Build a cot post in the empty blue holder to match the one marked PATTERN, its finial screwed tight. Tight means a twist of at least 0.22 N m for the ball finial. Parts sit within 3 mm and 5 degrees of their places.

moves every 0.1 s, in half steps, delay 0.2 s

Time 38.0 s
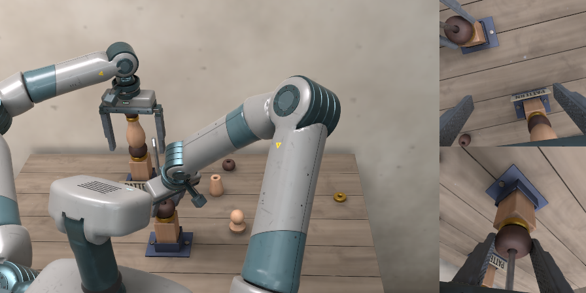C536 R449739512471587540418500442055e532630443 L432715545500600500401500515128e357657502

hold
R502502496502500501527
hold
R502502496
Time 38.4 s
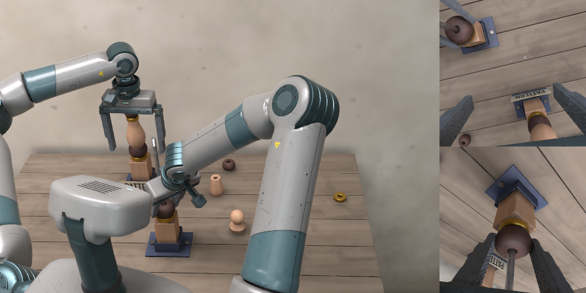C536 R449739512471587540418500442069e531630443 L432715545500600500401500515128e357657502

hold
R508498488
R522492471
R549482455501502498500
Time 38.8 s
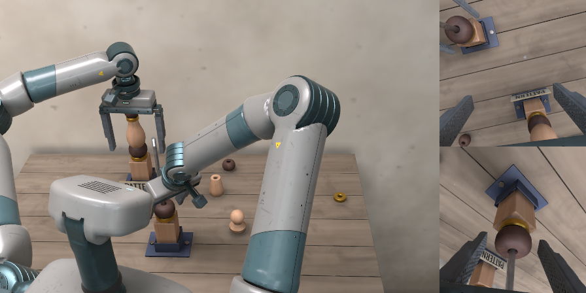C536 R450739511471587540418499442082e532630443 L432715545500600500401500515128e357657502

R579474446e564516485
R607472462500504500500e586526480
R625478491500506500500
R632486526500508500500
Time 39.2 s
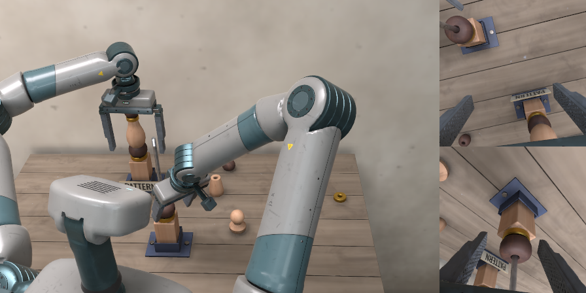C536 R459735505471587541418500443082e542627435 L432715545500600500401500515128e357657502

R633494551500508500500
R630500567500510500500e576584531
R628502575501510498500e560584537
R623502580501510498500e546582543
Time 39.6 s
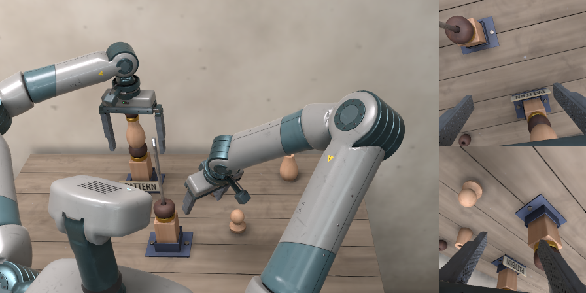C536 R480733512472587542416499446082e560635429 L432715545500600500401500515128e357657502

R621504583501508498500e537584550
R620504587501508498500e529584557
R619508589501508498500e520584564
R617510592501510498500e510584570
